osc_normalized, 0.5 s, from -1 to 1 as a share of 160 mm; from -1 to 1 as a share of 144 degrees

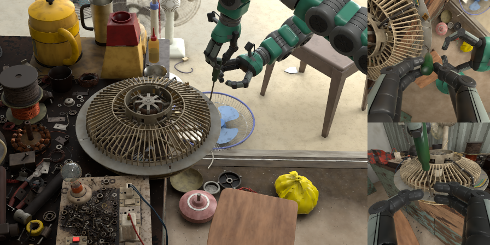R 758 -100 127, 52 83 -18, 85 -53 0, 16, tips 0 -17 129, 12 16 130, -12 16 130. L 766 -66 223, 13 -1 -99, -56 -83 -6, 12, tips 0 14 145, 12 -16 146, -12 -13 146. Camera 435 1195 1163, 24 -70 -67, -94 -35 3

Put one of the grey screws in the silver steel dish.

[-0.001, -0.002, 0.000, 0.000, 0.000, 0.000, 0.75, 0.000, 0.000, 0.000, 0.000, 0.000, 0.000, 0.000, 0.000, 0.000, 0.117, 0.026, 0.023, -0.034, 0.002, 0.322, 1.00, 0.000, -0.044, -0.031, 0.000, 0.034, -0.025, 0.000, 0.044, -0.019]
